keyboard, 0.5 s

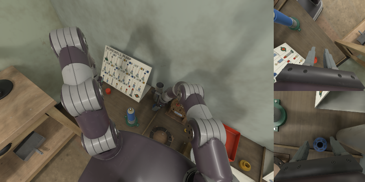R 144 874 456, -32 94 11, 32 -1 95, 70. L -248 678 438, 1 99 -16, -100 1 -2, 29. Base. Head 24 56. Camera 925, 0 83 56, 100 0 0

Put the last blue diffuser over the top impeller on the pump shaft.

R> d1 f23
